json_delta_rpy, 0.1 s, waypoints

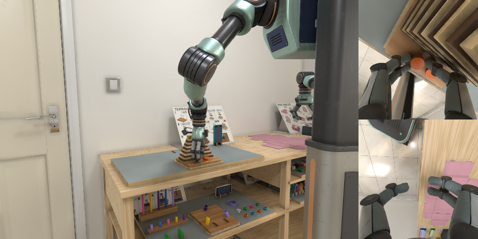R 422 -229 192, 0 0 -100, 87 50 0, 35, tips 0 -26 130, 12 26 131, -12 25 131. L 233 395 52, 0 0 -100, 87 -50 0, 30, tips 0 24 144, 12 -23 146, -12 -24 146. Base. Camera -700 543 326, 99 -6 -10, -7 -100 -2

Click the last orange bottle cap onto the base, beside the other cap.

{"right": {"position": {"x": -0.3, "y": 0.0, "z": -0.5}, "rotation": {"roll": 0.0, "pitch": 0.0, "yaw": -0.4}, "thumb": {"thumb_x": 0.0, "thumb_y": 0.1, "thumb_z": 0.0}, "index": {"index_x": 0.0, "index_y": -0.5, "index_z": -0.1}, "middle": {"middle_x": 0.0, "middle_y": 0.0, "middle_z": -0.1}}, "left": {"position": {"x": 0.0, "y": 0.6, "z": 4.0}, "rotation": {"roll": -0.4, "pitch": 0.0, "yaw": -0.6}, "grip": 0.28, "thumb": {"thumb_x": 0.0, "thumb_y": 1.6, "thumb_z": 1.3}, "index": {"index_x": 0.0, "index_y": -2.2, "index_z": 1.0}, "middle": {"middle_x": 0.0, "middle_y": -2.1, "middle_z": 1.0}}, "base": {"forward": 0.1, "left": 0.1, "turn_left": 0.0}}
